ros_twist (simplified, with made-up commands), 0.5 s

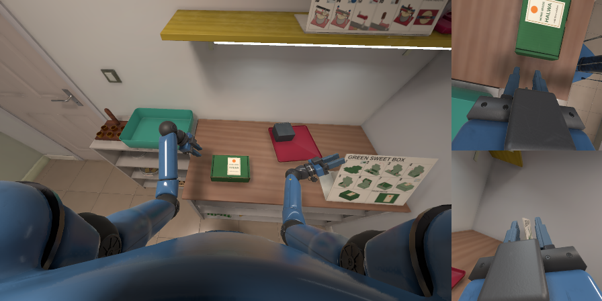R 497 -519 1109, 24 -86 44, -86 1 50, 35. L 543 177 1040, 8 -46 -89, -100 -3 -8, 30. Base. Camera 101 5 1735, 55 3 -83, 5 -100 0

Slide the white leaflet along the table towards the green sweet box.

right_twist: {linear: {x: 0.010, y: -0.096, z: -0.015}, angular: {x: 0.00, y: 0.00, z: 0.00}}
right_gripper: {position: 0.026}
left_twist: {linear: {x: 0.000, y: 0.000, z: 0.000}, angular: {x: 0.00, y: 0.00, z: 0.00}}
left_gripper: {position: 0.030}
cmd_vel: {linear: {x: 0.000, y: 0.000}, angular: {z: 0.000}}
